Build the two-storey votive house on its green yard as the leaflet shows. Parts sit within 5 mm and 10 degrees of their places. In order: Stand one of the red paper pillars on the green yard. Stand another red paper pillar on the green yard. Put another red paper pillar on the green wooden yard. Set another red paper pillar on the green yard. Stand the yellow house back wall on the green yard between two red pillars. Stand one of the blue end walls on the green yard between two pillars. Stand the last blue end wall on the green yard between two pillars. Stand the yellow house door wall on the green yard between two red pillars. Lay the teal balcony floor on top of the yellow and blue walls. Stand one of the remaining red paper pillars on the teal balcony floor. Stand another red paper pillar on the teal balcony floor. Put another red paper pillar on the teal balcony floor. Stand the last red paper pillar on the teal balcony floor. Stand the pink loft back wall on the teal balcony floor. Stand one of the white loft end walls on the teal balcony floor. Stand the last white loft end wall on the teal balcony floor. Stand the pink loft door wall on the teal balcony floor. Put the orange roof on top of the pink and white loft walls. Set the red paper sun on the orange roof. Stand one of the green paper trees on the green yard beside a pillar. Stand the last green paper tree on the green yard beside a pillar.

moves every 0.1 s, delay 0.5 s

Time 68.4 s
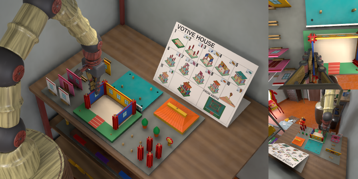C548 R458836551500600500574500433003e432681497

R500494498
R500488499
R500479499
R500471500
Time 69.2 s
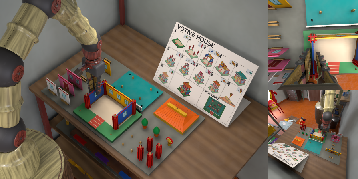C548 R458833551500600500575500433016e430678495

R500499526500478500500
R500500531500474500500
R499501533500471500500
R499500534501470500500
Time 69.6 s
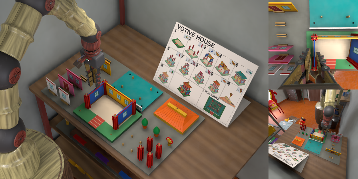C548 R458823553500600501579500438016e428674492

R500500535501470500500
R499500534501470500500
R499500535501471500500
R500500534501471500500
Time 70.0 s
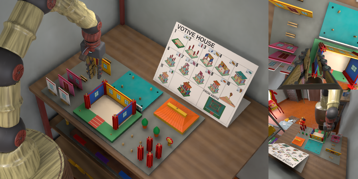C548 R458823566500600500596500471020e428679500

R500500534501471500500
R499500532501471500500
R499500529501474500500
R500500524501479500500
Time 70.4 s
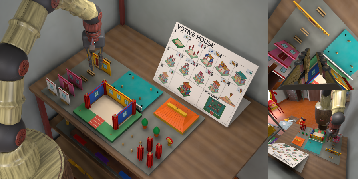C548 R457823582500600500599500516020e429686509

R500503519501484500500
R499508514501488500500
R499512508501492500500
R500511503501496500500
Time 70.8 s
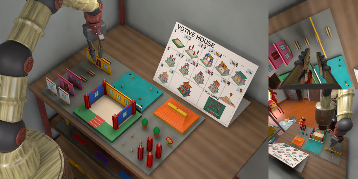C548 R457824595500600500586500551020e429692515

R501507500
hold
hold
hold
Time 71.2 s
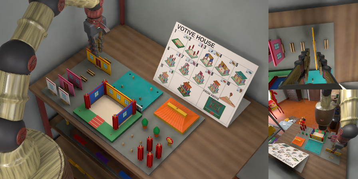C548 R457827604500600500570500572020e429699521

hold
R500503498
R500508498
R499514498
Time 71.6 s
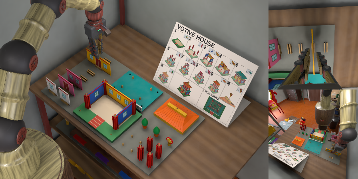C548 R457831605500600500567500574020e429701522

R500516499
R500514498
R500508498500500500480
R500503499
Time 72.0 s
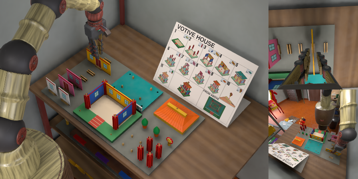C548 R457832605500600501567499574020e429702522

R500501498
R500500498
hold
hold
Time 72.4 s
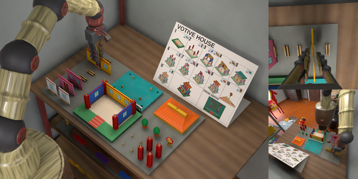C548 R457839605500600500567500574020e430706524

R500498499
hold
hold
R500492498
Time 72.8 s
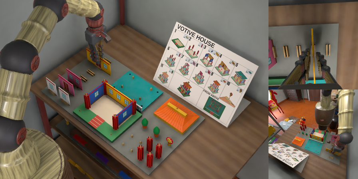C548 R457840605500600500567500574014e430707525

R500483498
R500469496
R501458490
R502454478
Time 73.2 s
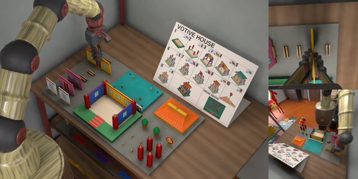C548 R457840605500600500567500574003e430707525

R503456466
R504466455
R505475447
R506481441
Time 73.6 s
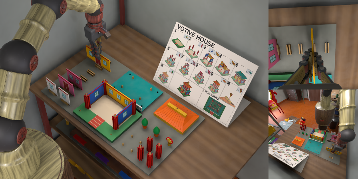C548 R457829604500600501567499574003e429699521

R506482439498500501500
R507483437
R507484437
R506484438
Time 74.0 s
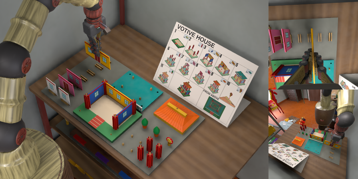C548 R459814586500600502567499574003e428682506

R506484440
R505487446
R505491453498500501500
R504500459
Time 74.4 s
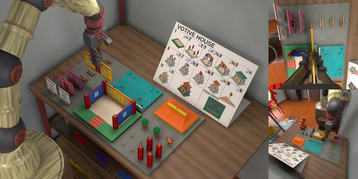C548 R461808563500600501567500574003e427672493

R504511464
R503522474
R502525485
R501520493
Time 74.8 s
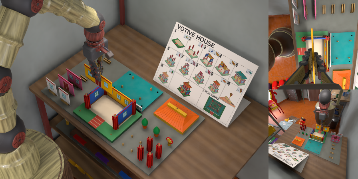C548 R463802537499600501567500574003e424661473

R500512497
R499505498
hold
R500498498
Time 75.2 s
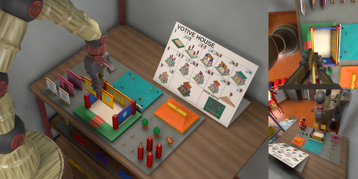C548 R464809527498600499567502574003e425661470

hold
R501499499
R500503499
R500507499
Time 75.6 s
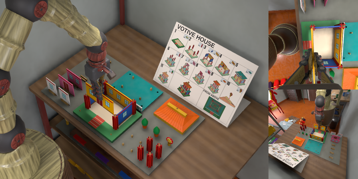C548 R464814526499600499567502574003e428663473

R500511499
R501515499
R500522499
R500528499501500499500
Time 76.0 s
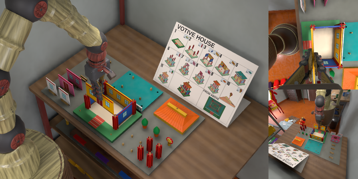C548 R465814526499600499567502574003e428663473

R500531498
R500529498
R500521498
R500512499
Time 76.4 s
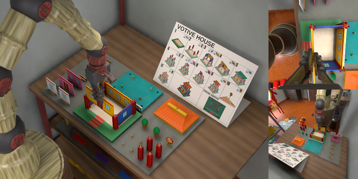C548 R465821526499600499567502574003e430666476

R500504499
hold
hold
R499499498500500500510
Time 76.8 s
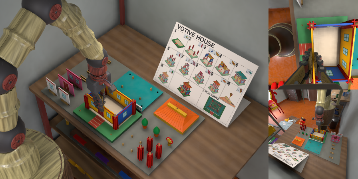C548 R465834526499600499567501574003e435673483

hold
hold
R500499499
hold
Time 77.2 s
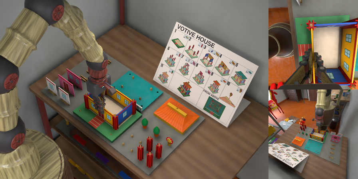C548 R465836526500600500567501574003e436676485

hold
hold
hold
R500495499
R500488499
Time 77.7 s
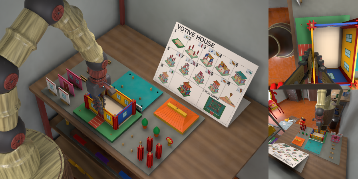C548 R465836526500600500567501574013e436676485

R501479499
R502469500
R507468506
R514475515
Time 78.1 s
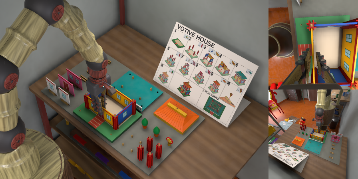C548 R465836526500600499567501574016e436675484

R522485524
R530492531500499500500
R533495534
R532495533
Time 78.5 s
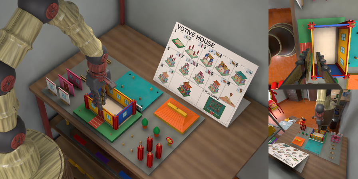C548 R465827527500600500567500574016e433671480

R529499530
R524506525502500499500
R517516518
R509526510
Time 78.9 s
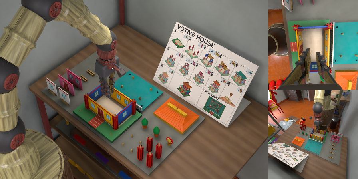C548 R475821538500600499567501575016e435671482

R504533503
R501535499
R500529498
R499519498
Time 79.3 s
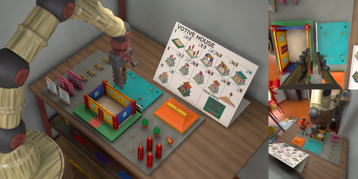C548 R487823551500600500567500575016e442678490

R499508499
hold
hold
hold
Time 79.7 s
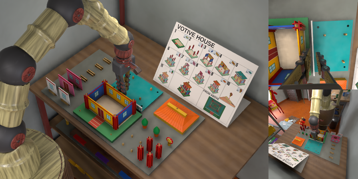C548 R489839552500600500567500575016e448689498

R501505498
R501511498
R500513498
R500510499500500500484
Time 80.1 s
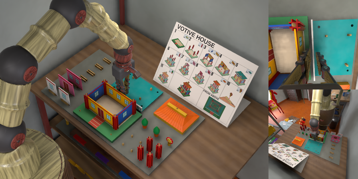C548 R489841553500600501567499575016e449690499

R499506499
R500503499
hold
hold
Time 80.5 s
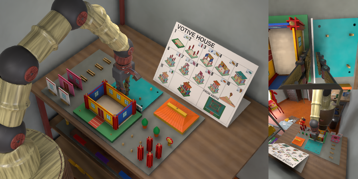C548 R489845552500600501567499575016e450692499

hold
hold
hold
hold
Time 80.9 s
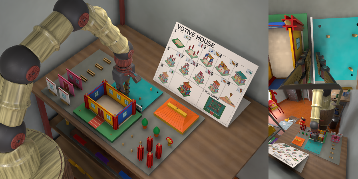C548 R489848552500600500567500575012e450695501

R500491499
R500481499
R500465499
R499454498
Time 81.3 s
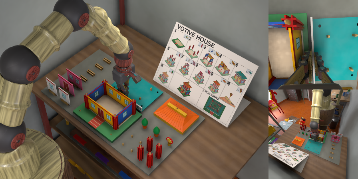C548 R489848552500600500567500575004e451695501

R500449499
R499452497
R494459492
R487468484
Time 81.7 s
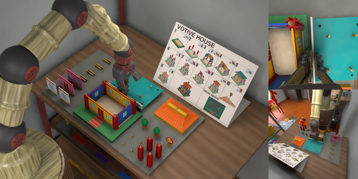C548 R489843552500600501567499575004e450692500

R480479476
R473487469
R466493461
R462494457
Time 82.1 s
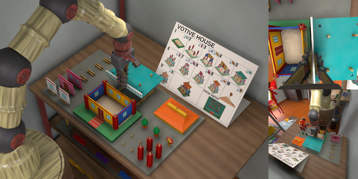C548 R488822552501600501567499575004e444680492

R465495459
R471497466
R479503474
R485509481
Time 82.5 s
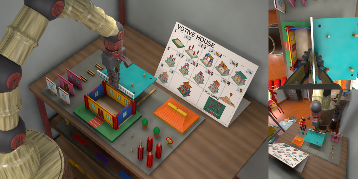C548 R478815541501600501567499575004e436671483

R492511490
R496510495
R499505498
hold
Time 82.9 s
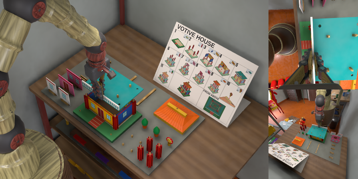C548 R464814525501600501567499575004e427663472

R500498498
hold
R500499499
R500504499501501500500
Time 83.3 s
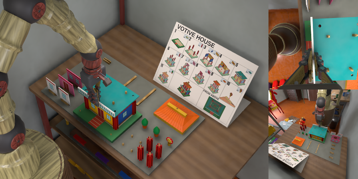C548 R461819522500600500567500575004e427664472

R500509499
R501510499
R501509499
R500509498
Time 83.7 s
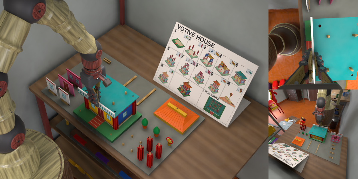C548 R461819521500600501567500575004e427664472

R499508498
R500504499
hold
R500500498500500500500
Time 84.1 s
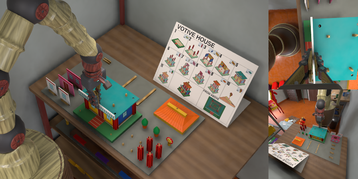C548 R461823522500600501567499574004e428666474

hold
hold
R500500499500500500511
hold
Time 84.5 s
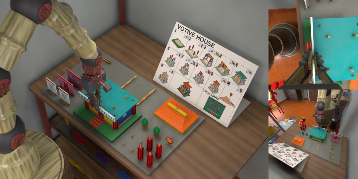C548 R461826522500600501567499574004e430668476

hold
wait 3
R500496498
R500491498
R501484498
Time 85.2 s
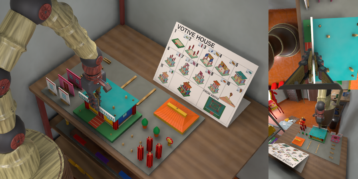C548 R461826522500600501567499574007e430668476

R505476496
R510473493500500500519
R518481488
R526492482
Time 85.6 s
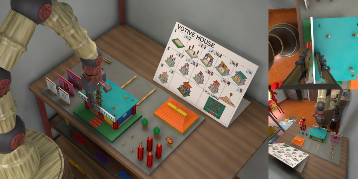C548 R461826522500600501567499574017e429668476

R537500476
R546503470
R552505465
R554505463
